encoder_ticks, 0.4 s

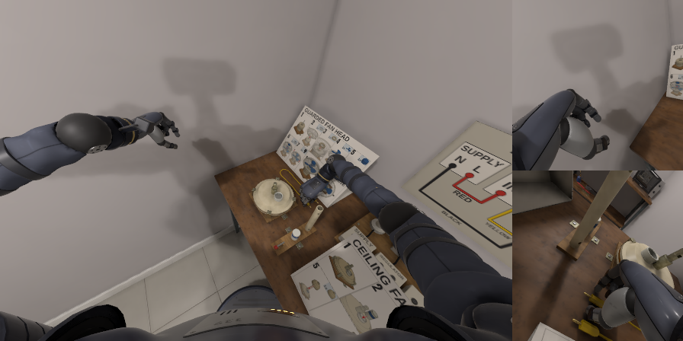R joints 48 27 -54 44 88 -89 -115, 521 -242 16, -3 -2 -100, -51 86 0, 14, tips 15 27 125, 15 68 125, 6 43 74, -10 40 66, -21 40 60. L joints 78 76 -75 126 50 -51 66, 539 251 374, 30 -26 -92, -95 0 -31, 14, tips 15 -26 124, 15 -68 126, 6 -43 74, -10 -40 66, -21 -39 60. Torso joints 808. Base. Head 0 50. Camera 127 0 715, 64 0 -76, 0 -100 0
2593,2351,1433,2543,3054,1037,737,14,15,27,125,15,68,125,6,43,74,-10,40,66,-21,40,60,2936,2909,1196,3484,2621,1469,2800,14,15,-26,124,15,-68,126,6,-43,74,-10,-40,66,-21,-39,60,808,0,0,2048,2049,2616

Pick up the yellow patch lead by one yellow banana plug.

2593,2343,1433,2526,3052,1041,725,9,15,32,125,15,64,126,6,44,74,-10,40,66,-22,40,59,2936,2906,1196,3481,2621,1468,2800,14,15,-26,124,15,-68,126,6,-43,74,-10,-40,66,-21,-39,60,808,0,0,2048,2049,2615
